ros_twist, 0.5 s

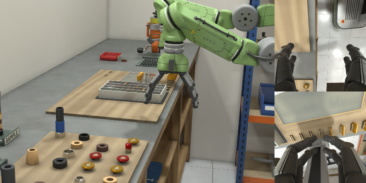R 458 -230 870, -15 5 -99, -28 -96 0, 14, tips 19 -15 147, 18 15 147, -18 15 146, -18 -15 147. L 448 216 870, 0 0 -100, -99 10 0, 126, tips 18 74 147, 18 -74 147, -18 -74 146, -18 74 147. Base. Camera 428 1561 1262, 9 -96 -26, -99 -10 3

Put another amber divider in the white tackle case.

right_twist: {linear: {x: -0.023, y: -0.062, z: 0.000}, angular: {x: 0.02, y: 0.01, z: 0.35}}
right_gripper: {position: 0.014}
right_thumb: {thumb_x: 0.000, thumb_y: 0.000, thumb_z: 0.000}
right_index: {index_x: 0.000, index_y: 0.000, index_z: 0.000}
right_middle: {middle_x: 0.000, middle_y: 0.000, middle_z: 0.000}
right_ring: {ring_x: 0.000, ring_y: 0.000, ring_z: 0.000}
left_twist: {linear: {x: 0.000, y: 0.000, z: 0.000}, angular: {x: 0.00, y: 0.00, z: 0.00}}
left_gripper: {position: 0.126}
left_thumb: {thumb_x: 0.000, thumb_y: 0.000, thumb_z: 0.000}
left_index: {index_x: 0.000, index_y: 0.000, index_z: 0.000}
left_middle: {middle_x: 0.000, middle_y: 0.000, middle_z: 0.000}
left_ring: {ring_x: 0.000, ring_y: 0.000, ring_z: 0.000}
cmd_vel: {linear: {x: 0.000, y: 0.000}, angular: {z: 0.000}}
